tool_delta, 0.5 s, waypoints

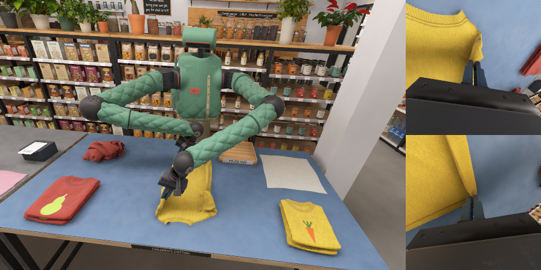R -112 665 921, -47 88 3, -88 -47 7, 4. L -134 645 594, -41 91 3, -91 -41 6, 5. Base. Camera 711, 2 49 87, 100 -5 0

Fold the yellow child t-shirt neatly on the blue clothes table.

R499478500476500499502 L499466506480500500495 B500500500
